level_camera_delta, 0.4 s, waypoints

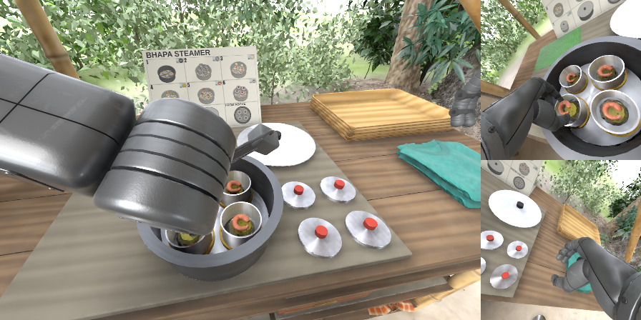R 346 140 244, 0 100 -1, 6 1 100, 33, tips 15 23 124, 23 71 125, 7 71 125, -10 40 66, -21 39 59. L -96 279 184, 0 100 0, 62 0 -79, 16, tips 16 -25 124, 15 -69 126, 6 -43 71, -10 -41 63, -21 -39 57. Base. Camera 382, -1 63 78, 100 1 0

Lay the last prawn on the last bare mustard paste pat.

R500500500500500500501t500499500i500500500m500500500r500500500l499500500 L500517500500499500485t500495499i501506498m500500501r500500500l500500500 B500500500
